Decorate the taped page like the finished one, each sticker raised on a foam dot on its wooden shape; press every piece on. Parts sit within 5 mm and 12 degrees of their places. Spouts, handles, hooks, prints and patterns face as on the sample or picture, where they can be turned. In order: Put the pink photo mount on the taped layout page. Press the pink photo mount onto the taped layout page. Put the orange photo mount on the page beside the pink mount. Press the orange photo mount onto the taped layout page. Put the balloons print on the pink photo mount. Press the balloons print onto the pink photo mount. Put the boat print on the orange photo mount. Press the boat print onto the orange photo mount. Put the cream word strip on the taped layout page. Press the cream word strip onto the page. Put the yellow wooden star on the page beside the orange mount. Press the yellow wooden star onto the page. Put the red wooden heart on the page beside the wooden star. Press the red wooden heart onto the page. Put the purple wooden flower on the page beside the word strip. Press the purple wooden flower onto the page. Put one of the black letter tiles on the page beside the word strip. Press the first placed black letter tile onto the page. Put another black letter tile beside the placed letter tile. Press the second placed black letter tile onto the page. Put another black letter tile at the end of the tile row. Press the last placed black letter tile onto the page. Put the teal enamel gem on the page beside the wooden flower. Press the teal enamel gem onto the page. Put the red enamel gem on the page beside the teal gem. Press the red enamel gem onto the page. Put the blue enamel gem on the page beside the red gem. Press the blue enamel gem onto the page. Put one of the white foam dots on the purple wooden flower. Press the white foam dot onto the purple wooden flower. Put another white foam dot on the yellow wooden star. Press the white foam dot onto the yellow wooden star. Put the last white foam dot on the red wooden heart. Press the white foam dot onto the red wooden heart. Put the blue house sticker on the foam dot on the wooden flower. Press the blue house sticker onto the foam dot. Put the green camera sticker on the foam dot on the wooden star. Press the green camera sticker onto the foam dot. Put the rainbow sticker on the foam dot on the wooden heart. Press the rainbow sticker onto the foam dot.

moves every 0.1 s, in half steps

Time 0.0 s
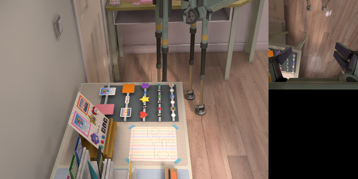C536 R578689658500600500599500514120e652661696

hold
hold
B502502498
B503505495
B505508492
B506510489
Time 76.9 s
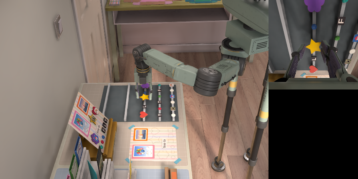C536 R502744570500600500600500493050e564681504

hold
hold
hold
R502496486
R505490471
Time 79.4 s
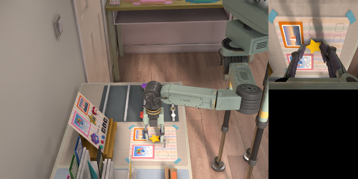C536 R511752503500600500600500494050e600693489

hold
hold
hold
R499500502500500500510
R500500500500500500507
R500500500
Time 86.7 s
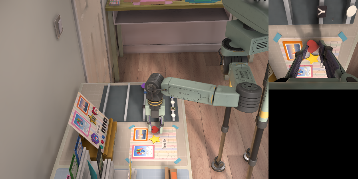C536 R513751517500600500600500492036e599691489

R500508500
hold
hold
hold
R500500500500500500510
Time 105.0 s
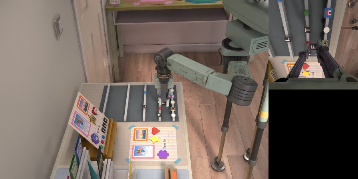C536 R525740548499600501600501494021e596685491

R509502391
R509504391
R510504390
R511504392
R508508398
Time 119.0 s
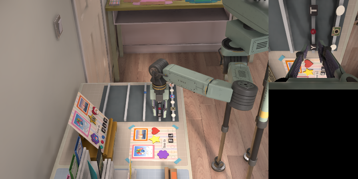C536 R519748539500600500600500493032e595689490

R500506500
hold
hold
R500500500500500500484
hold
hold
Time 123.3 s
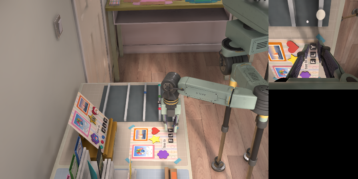C536 R530750517501600500600499493027e615694488

R529486494500500482500
R531494495499500478500
R517504497
R504514500
R500518500
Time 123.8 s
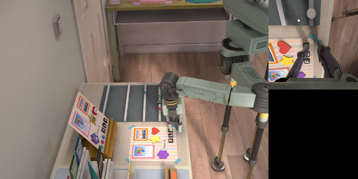C536 R535751516511599500599489493027e614692488

R498514499
R500510500
hold
hold
R500500500
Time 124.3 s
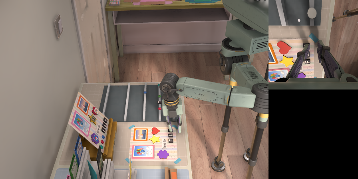C536 R535751516511599500599489493026e614692488

R500488500500500500500
R501478503499500511500
R502472510501500522500
R498466528502500519500
R492464549501500507500
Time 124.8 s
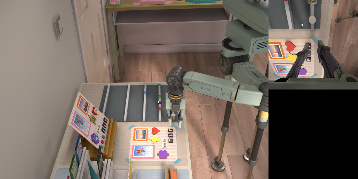C536 R535744520500600500600500493027e620692489

R487470576
R485480594
R484490601
R484496605
R483498607
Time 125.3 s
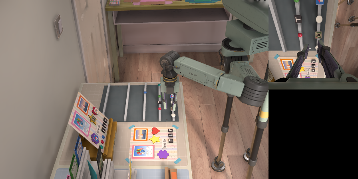C536 R530740548500600499600500493027e599683491

R483498607
R484500605
R484500605
R483502602
R482502604e405486542
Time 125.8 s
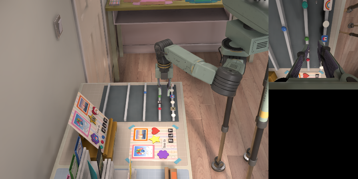C536 R527740573500600499600500494027e580677498

R484504605e396514544
R485506599e401520547
R487508584
R488508567
R492510551
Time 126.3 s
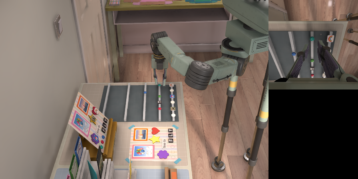C536 R523742596500600500600500493027e556678511

R495510535
R498506519
hold
hold
hold
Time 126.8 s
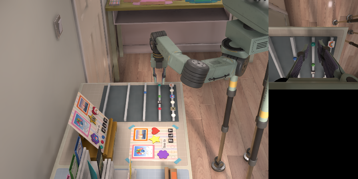C536 R523743600500600500600500494027e553678514

R500514500
R498528499
R498526499
R500516500
hold
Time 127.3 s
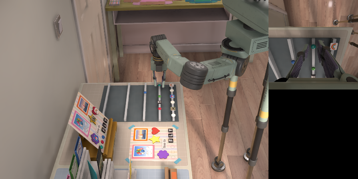C536 R523748600500600500600500493027e552680514

hold
R500500500500500500484
hold
hold
hold
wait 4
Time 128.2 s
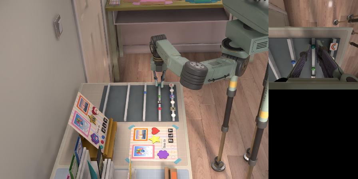C536 R523748600500600500600500493015e552680514

hold
hold
hold
R500492500
R500484500
R500478500
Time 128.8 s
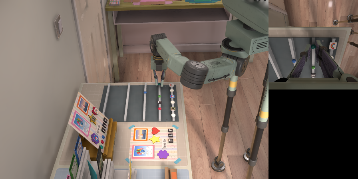C536 R523746600500600500600500493014e552679514

R500476500
R500484500
R500494500
hold
hold
R500496485
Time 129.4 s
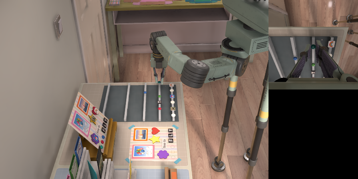C536 R523743600500600500600500493014e553678514

R503492466
R503490442
R504492425
R506492408
R507494395
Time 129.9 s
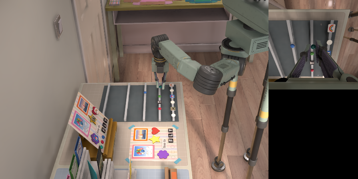C536 R524741580500600501600500493014e571681500

R507494391
R507496391
R505496390
R504498392
R506498392
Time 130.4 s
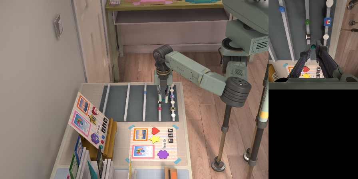C536 R525740554500600501600500493014e590687491

R507500391
R507500391
R505500390
R504500392
R505502390
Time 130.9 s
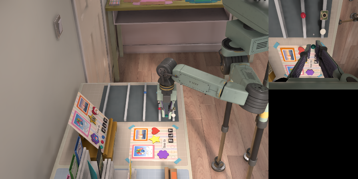C536 R526740524500600501600500493014e608692488

R506504392
R506504392
R505506390
R506506392
R505510399
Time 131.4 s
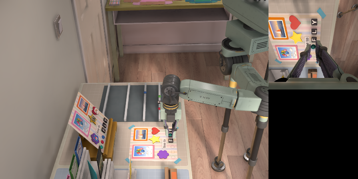C536 R528741495500600501600500493014e616696488

R504514407
R502524426
R502530444
R500532467
R500530485
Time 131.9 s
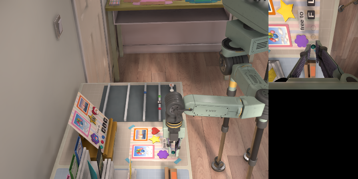C536 R529747477500600500600500493014e618699487

R499522497
R497516501
R497510501
R500508500
hold
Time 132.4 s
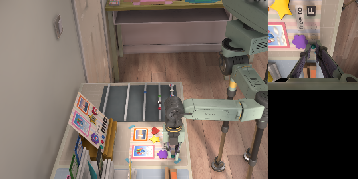C536 R529751477500600500600500493014e618701487

hold
hold
R500500500500500500510
R500500500500500500506
hold
hold
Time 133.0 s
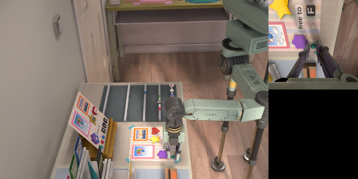C536 R529752477500600500600500493020e618701487

R500496500
R500488500
R500486500500500500488
hold
hold
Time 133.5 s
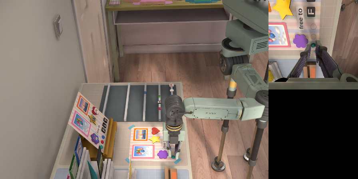C536 R529749477500600500600500493010e618700487

hold
R502502501
R504508500
R504512500
R503516499
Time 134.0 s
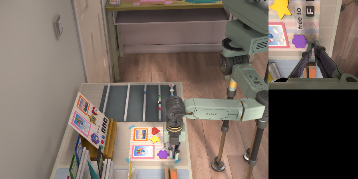C536 R529751477500600500600500493007e618701487

R502514501
hold
hold
R500502500
R500492500
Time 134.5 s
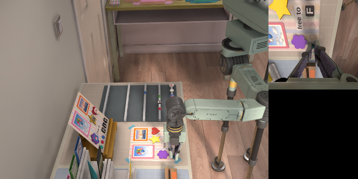C536 R529751477500600500600500493007e619701487

R499480502
R498468508500500500519
R496462527
R492460549
R489468576
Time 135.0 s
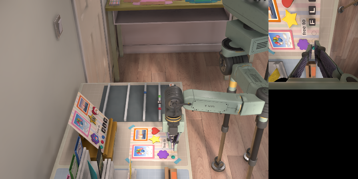C536 R528742484500600500600500494007e618697488

R486480595
R487490604
R485496608
R485498608
R484500610
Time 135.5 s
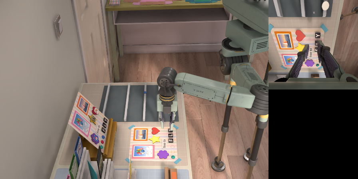C536 R525740513500600499600500493026e612693488

R484500605
R484502610e446494503
R485504603e440498505
R487506600e439494509
R489506585
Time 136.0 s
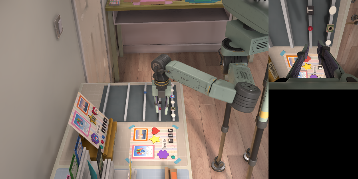C536 R521741540500600499600500493026e597691489

R489508575
R493510554
R495512535
R496506518
hold
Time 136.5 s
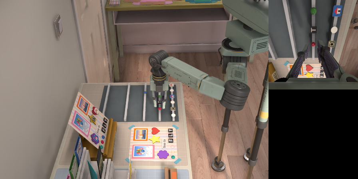C536 R520743551500600500600500493026e588689492

R500500500
hold
R500504500
R500514500
R500526500
R500524500
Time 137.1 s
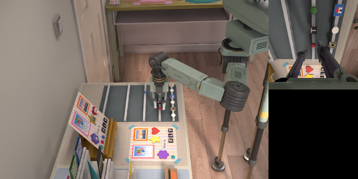C536 R520746551500600500600500493026e588691491

R500516500
hold
hold
R500500500500500500485
hold
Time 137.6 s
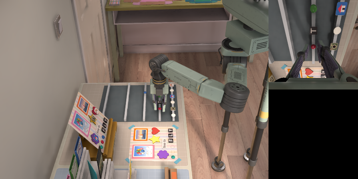C536 R520748551500600500600500493026e588692491

hold
hold
hold
hold
R500498500500500500496
R500492500
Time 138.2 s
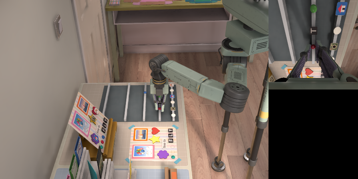C536 R520748551500600500600500493014e588692491

R500484500
R500478500
R500476500
R500484500
hold
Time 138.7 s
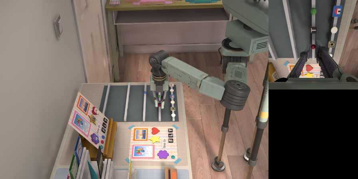C536 R520743551500600500600500493014e588689492

hold
R501496483
R506490463
R510490441
R511492424
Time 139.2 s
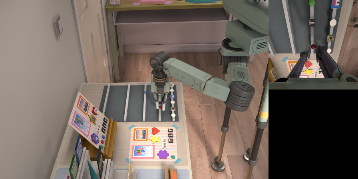C536 R521742543500600500600500494014e593690490

R513494407
R515496392
R518498387
R518500387
R518500385
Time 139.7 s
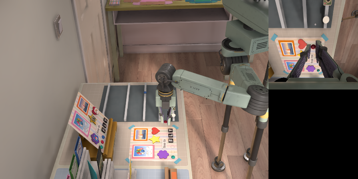C536 R525741515500600501600500493014e610694488

R517502389
R515508392
R513514400
R512522422
R510530441
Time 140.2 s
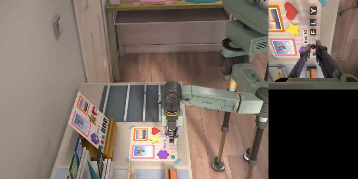C536 R529744489500600501600500493014e618698487

R504532467
R500530485
R500522496
R500516500
R500512500
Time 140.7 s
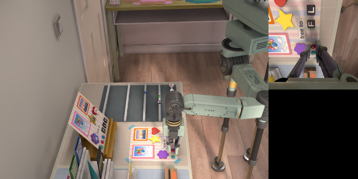C536 R529751484500600500600500493014e619701487

R500508500
hold
hold
hold
R500500500500500500510
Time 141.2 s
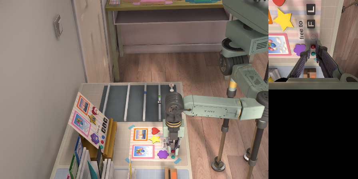C536 R529752484500600500600500493015e619701487

R500500500500500500506
hold
hold
R500496500
R500488500
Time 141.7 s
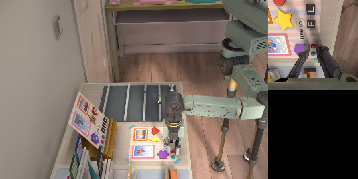C536 R529751484500600500600500493021e619701487

R500486500500500500488
hold
hold
hold
R502502501
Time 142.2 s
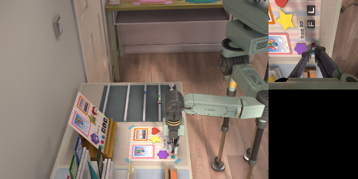C536 R529750484500600500600500493007e619700487

R504508500
R505514498
R503516499
R502514501
hold
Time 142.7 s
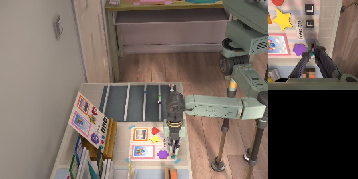C536 R530751484499600500600501493007e620701487

hold
R500502500
R500492500
R499480502
R497470507500500500519
R493462525
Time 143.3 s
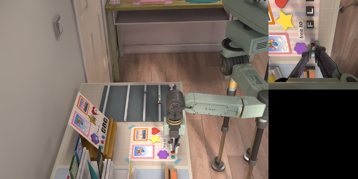C536 R530748484500600500600500493008e619700487

R488460545
R480466570
R475478587
R471488599
R473494600
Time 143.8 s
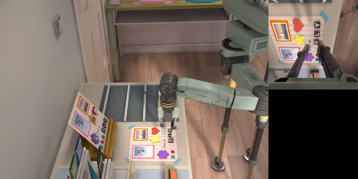C536 R525740503500600500600500494026e612694488

R472496602
R472496602
R473498600
R472500602
R472500597
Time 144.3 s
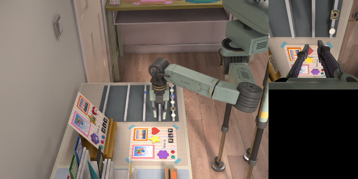C536 R518740530500600500600500494026e597690489

R471500601
R473502600
R474502598e422494525
R472502597
R471504601
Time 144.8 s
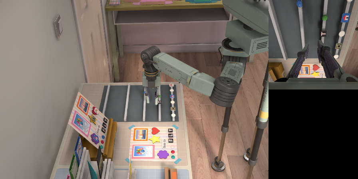C536 R510740558500600500600500493026e576687496

R473506596
R477506593
R478506580
R481508569
R486510549
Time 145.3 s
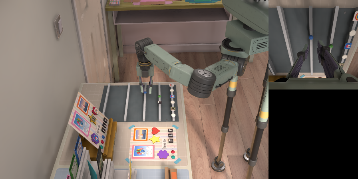C536 R504742581500600500600500493026e558685508

R492510532
R495508515
hold
R500500500
hold
R500502500
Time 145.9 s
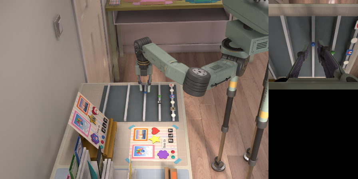C536 R503743585500600500600500493026e554685510

R500514500
R500526500
R500524500
R500514500
R500506500
